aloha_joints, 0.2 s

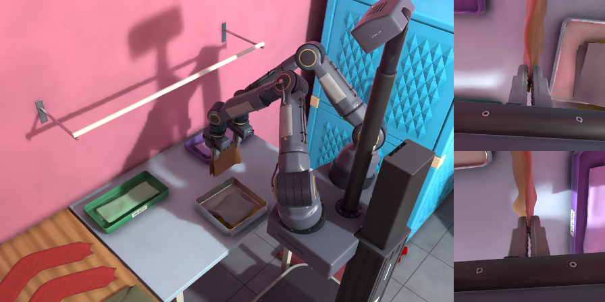R joints -22 58 -1 85 -30 44 -45, 527 -16 155, 9 0 -100, 100 -2 9, 3. L joints -49 73 -64 91 -125 -50 64, 529 103 155, 9 0 -100, -100 2 -9, 5. Torso joints 591. Base. Camera -489 1031 1351, 55 -53 -65, -69 -73 2
[-0.862, 1.281, -1.113, 1.587, -2.188, -0.877, 1.112, 0.04, -0.382, 1.009, -0.012, 1.476, -0.524, 0.767, -0.791, 0.03, 0.591, 0.000, 0.000, 0.000]

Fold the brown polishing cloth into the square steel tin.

[-0.796, 1.258, -1.108, 1.610, -2.175, -0.841, 1.025, 0.06, -0.434, 1.069, -0.010, 1.411, -0.520, 0.783, -0.747, 0.00, 0.591, 0.000, 0.000, 0.000]
